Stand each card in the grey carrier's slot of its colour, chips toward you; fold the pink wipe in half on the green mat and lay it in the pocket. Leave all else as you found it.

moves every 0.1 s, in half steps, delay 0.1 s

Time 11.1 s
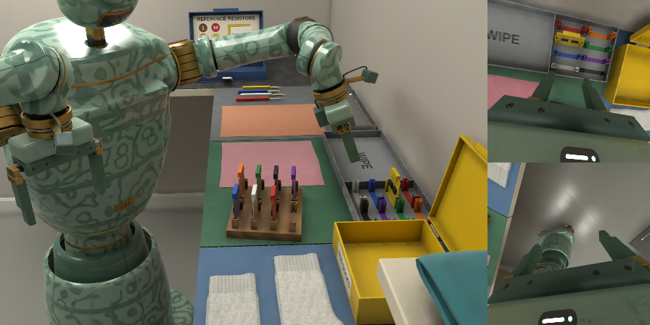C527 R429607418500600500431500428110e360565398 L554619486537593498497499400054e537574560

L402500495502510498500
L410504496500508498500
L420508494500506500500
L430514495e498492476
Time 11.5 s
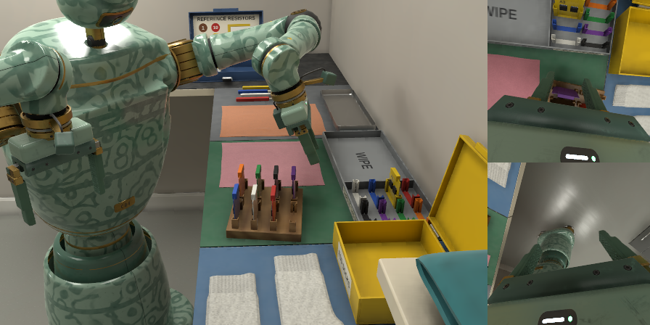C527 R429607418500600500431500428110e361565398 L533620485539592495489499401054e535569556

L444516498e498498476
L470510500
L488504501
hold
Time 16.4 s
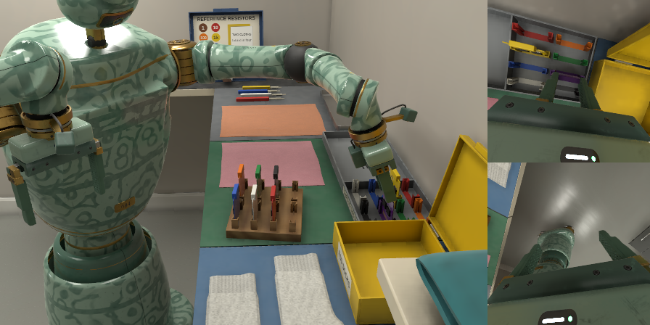C527 R429607418500600500431500428110e361565398 L572632466536593500503499400039e534584536

L496504500500502502515
hold
hold
hold
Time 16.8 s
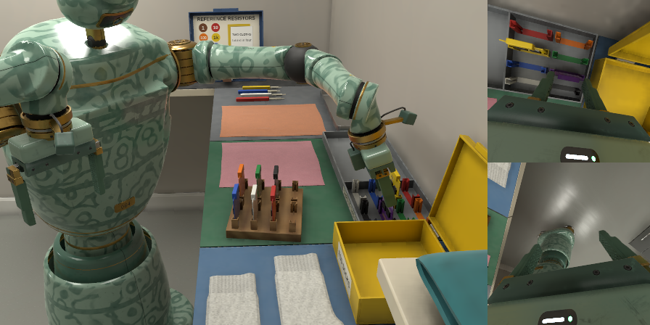C527 R429607418500600500431500428110e360565398 L571633466535594499502499400054e534585536

L500496502
L498484500
L494468500
L484452501
L474442500
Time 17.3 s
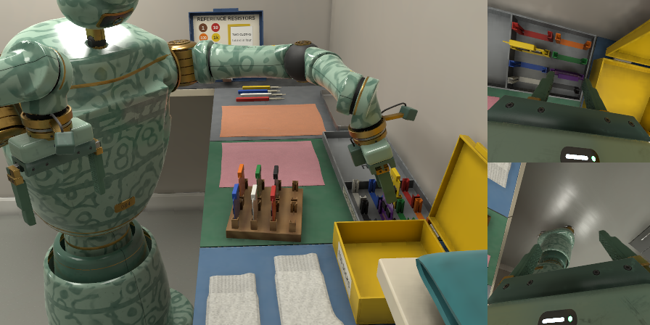C527 R429607418500600500431500428110e361565398 L570628466535594499502499400054e534581536

L456450499500502498500
L436466498500504498500
L418484498502506500500
L406496497502508500500
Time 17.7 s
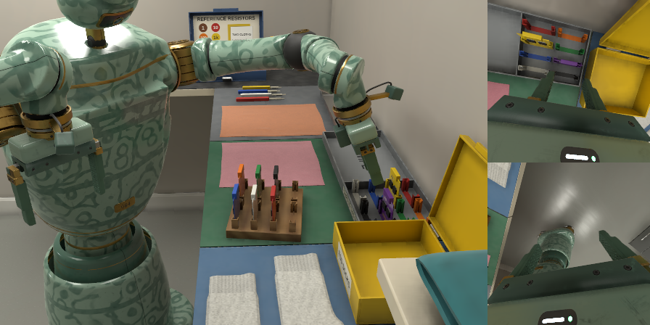C527 R429607418500600500431500428110e361565398 L560619465536593498499498400054e534575538

L398500497502508498500
L398500499502508498500
L398500497500508500500
L400500497500508500500
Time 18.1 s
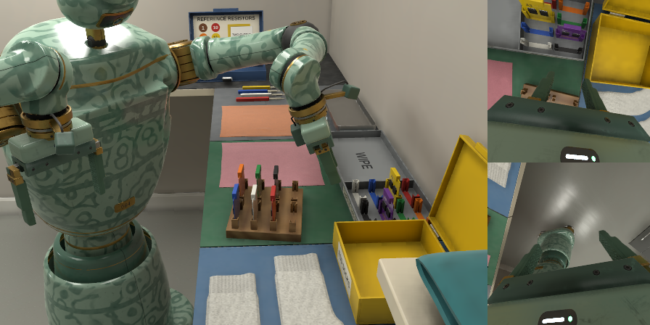C527 R429607418500600500431500428110e361565398 L541619465538593497494499400054e533572537

L406504497502506500500
L414508498502504500500
L430512497
L444516500
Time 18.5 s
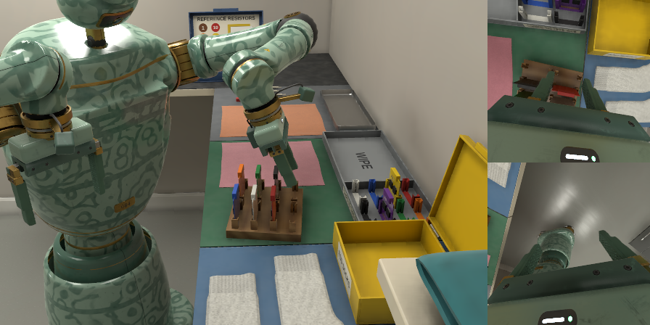C527 R429607418500600500431500428110e361565398 L521620464538592496489500401054e529566532

L468510500
hold
hold
hold
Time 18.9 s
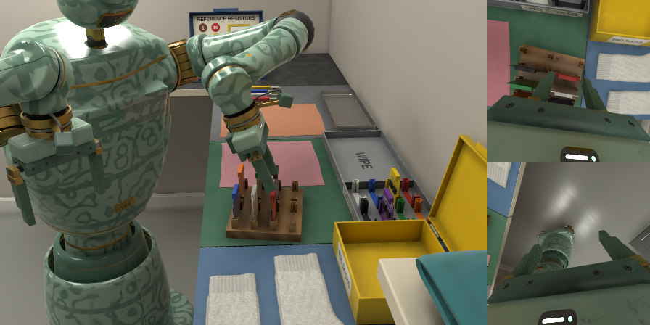C527 R429607418500600500431500428110e361565398 L513622463538592496489500401054e527565529

hold
L498512500500502500500
L498524500
L498528502
